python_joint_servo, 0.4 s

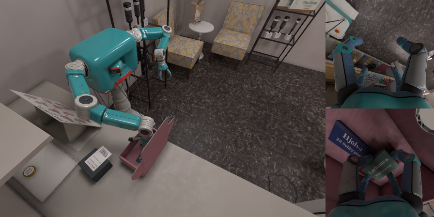R joints 87 51 -90 60 103 -78 -65, 594 -334 878, -1 0 -100, 1 100 0, 45, tips 0 -28 123, 39 0 123, 0 30 123, -39 0 123. L joints 35 77 -51 144 55 -82 -14, 320 301 824, 26 0 -97, -1 100 0, 96, tips 0 54 123, 55 0 123, 0 -55 123, -55 0 123. Torso joints 398. Base. Camera 853 -612 1696, -32 53 -79, 85 53 1
right.servo_j([1.511, 0.891, -1.573, 1.046, 1.800, -1.354, -1.137])
right.gripper.move(0.045)
right.move_thumb(0.000, -0.028, 0.123)
right.move_index(0.039, 0.000, 0.123)
right.move_middle(0.000, 0.030, 0.123)
right.move_ring(-0.039, 0.000, 0.123)
left.servo_j([0.613, 1.341, -0.887, 2.519, 0.954, -1.433, -0.253])
left.gripper.move(0.096)
left.move_thumb(0.000, 0.054, 0.123)
left.move_index(0.055, 0.000, 0.123)
left.move_middle(0.000, -0.055, 0.123)
left.move_ring(-0.055, 0.000, 0.123)
torso.move(0.398)
base.move(0.000, 0.000, 0.000)

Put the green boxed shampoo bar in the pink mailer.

right.servo_j([1.502, 0.887, -1.573, 1.042, 1.797, -1.345, -1.138])
right.gripper.move(0.054)
right.move_thumb(0.000, -0.033, 0.123)
right.move_index(0.044, 0.000, 0.123)
right.move_middle(0.000, 0.035, 0.123)
right.move_ring(-0.044, 0.000, 0.123)
left.servo_j([0.610, 1.337, -0.891, 2.516, 0.947, -1.431, -0.254])
left.move_index(0.056, 0.000, 0.123)
torso.move(0.399)
